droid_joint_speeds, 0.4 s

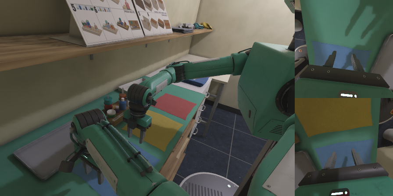R joints 73 -4 -84 75 -108 92 4, 554 156 67, -1 1 -100, -96 29 1, 50. L joints 68 53 -74 90 77 -88 -72, 626 366 63, 0 0 -100, 95 -30 0, 50. Torso joints 604. Base. Camera 421 657 546, 18 -86 -48, -96 -25 10

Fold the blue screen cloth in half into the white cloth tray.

[-0.03, 0.01, -0.03, 0.00, -0.02, -0.03, -0.01, 0.54, -0.04, 0.00, -0.01, 0.01, -0.02, 0.04, 0.03, 0.54, 0.000, 0.000, 0.000, 0.000]
